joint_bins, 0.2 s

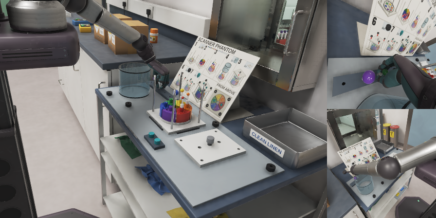R joints -68 99 -58 57 39 40 74, 578 333 818, -3 2 -100, 82 -57 -4, 3, tips 15 37 124, 24 56 125, 7 55 125, -10 40 62, -21 40 56. Torso joints 856. Base. Camera 48 -814 1317, 39 81 -44, 91 -41 6

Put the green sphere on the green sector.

125 118 126 135 126 136 129 0 128 128 128 128 128 128 128 128 128 128 128 127 128 128 127 128 128 128 128
